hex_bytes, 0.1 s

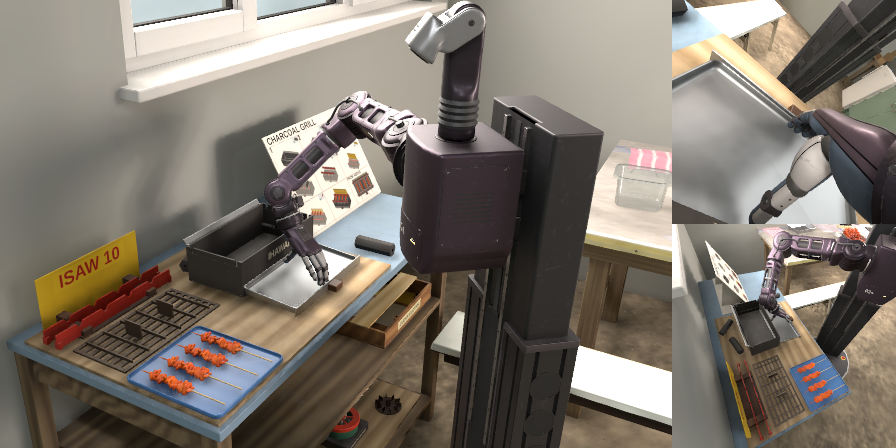R -58 812 1508, -11 99 6, 81 13 -58, 81, tips 12 -19 99, 18 97 99, 4 99 100, -11 99 96, -23 94 81. Base. Camera 844, 1 41 91, 100 -2 0

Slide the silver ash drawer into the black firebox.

8128387847EC8178180007FF80C8068027EA805800800800800800800800800800800800800
